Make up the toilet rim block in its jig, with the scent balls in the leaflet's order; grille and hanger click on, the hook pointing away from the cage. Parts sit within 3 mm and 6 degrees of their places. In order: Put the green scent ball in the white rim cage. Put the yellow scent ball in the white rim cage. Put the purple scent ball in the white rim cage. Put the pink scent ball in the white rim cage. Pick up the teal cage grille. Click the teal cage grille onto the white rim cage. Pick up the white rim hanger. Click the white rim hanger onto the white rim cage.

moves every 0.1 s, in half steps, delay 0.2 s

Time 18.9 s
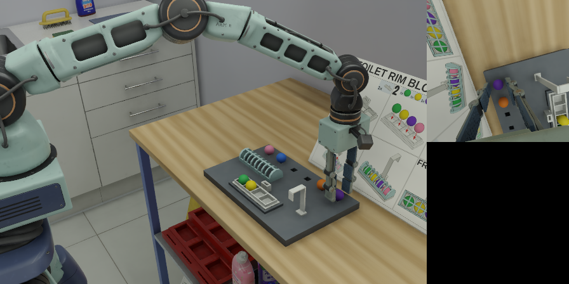C529 R562660471500600500414500450040e481554469

R500500500500500500483
hold
hold
hold
hold
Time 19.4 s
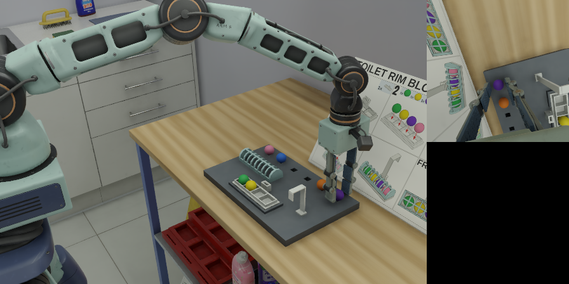C529 R562661471500600500414500450029e481554469

hold
R500496500500500500496
R496480501
R490460502
R470448504500506500500
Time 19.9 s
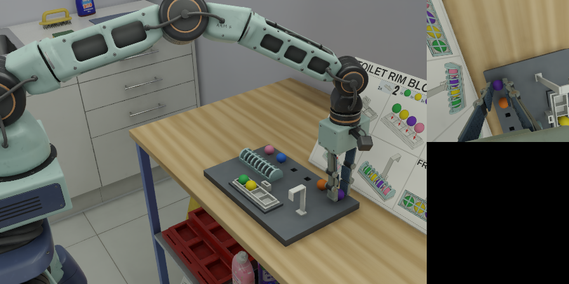C529 R562660471500600500414500450026e481552469

R446452507500514500500
R428470509498522500500
R419488511498528502500
R417498511498530502500
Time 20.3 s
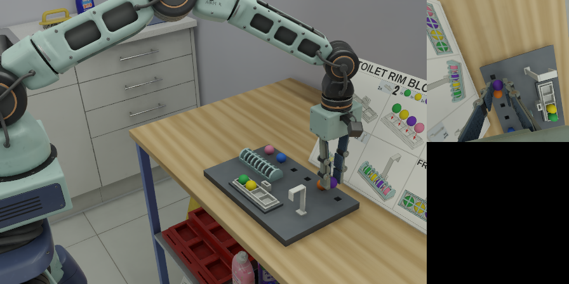C529 R554650472502600500410502456026e474536474

R417500511500532502500
R415502512500532502500
R414502510498530502500
R415506512498524502500e457466527
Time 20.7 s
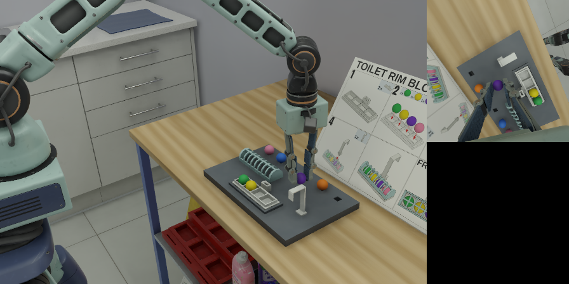C529 R536649474501600500402501478026e464524479

R420514510500516502500e464474522
R448524507500508502500e484492512
R476530503
R493530504
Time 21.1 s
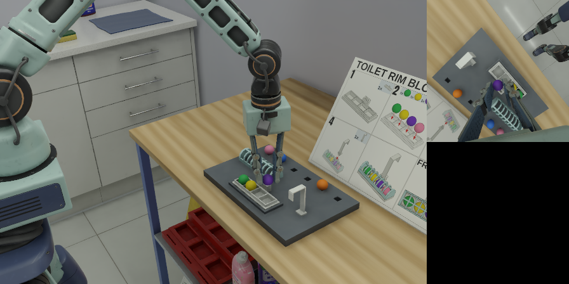C529 R518651476501600499400501494026e456518483

R498524502
R500516500
R500510500
R500506500
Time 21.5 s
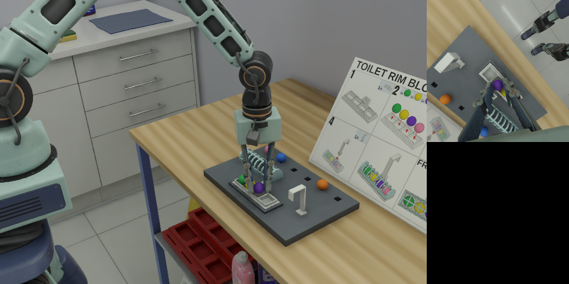C529 R517657477500600499400500494026e458521484

hold
hold
R500500500500500500514
hold
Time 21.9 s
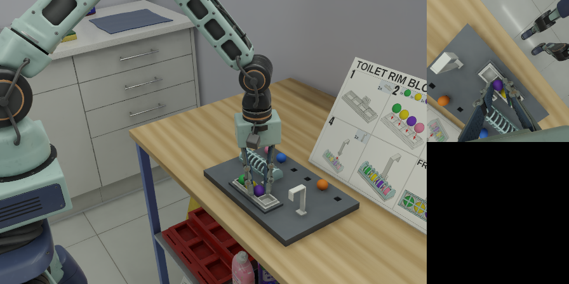C529 R516658477500600499400500494026e459521484

hold
hold
R500498500
R500480502
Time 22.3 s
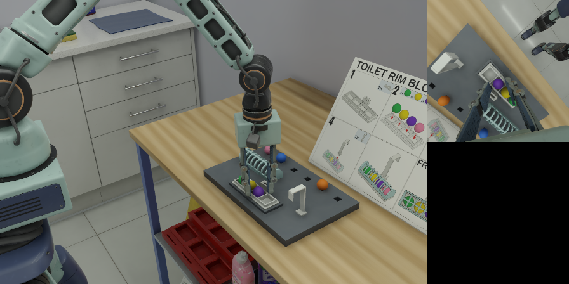C529 R516658477500600499400500494040e459521484

R502464510
R510466539500496500500
R519476572500490500500
R522490587498482502500
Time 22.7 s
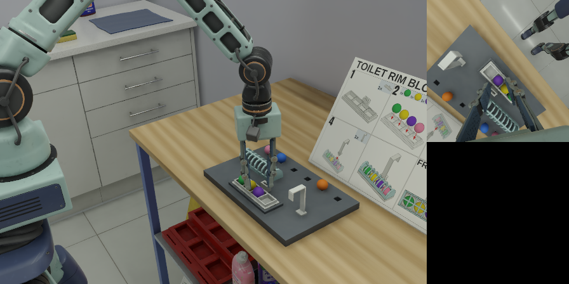C529 R518652480501600500400501493040e456519485

R521498592500478502500
R523500591500476500500
R523500589500474500500
R523500589502474500500
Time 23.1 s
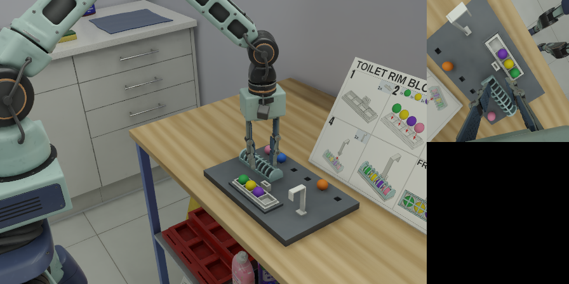C529 R522651500500600499403499478040e455524493

R522500587502474500500
R521500583502474498500
R519502574502476498500
R515508550502482500500
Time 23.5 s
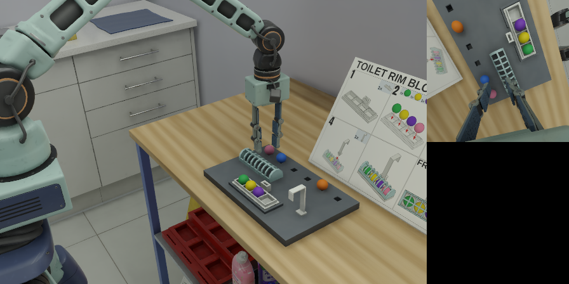C529 R527651519500600499409499459040e456532498

R507514525502486500500
R502510508
R500502502
R500500500500500500500
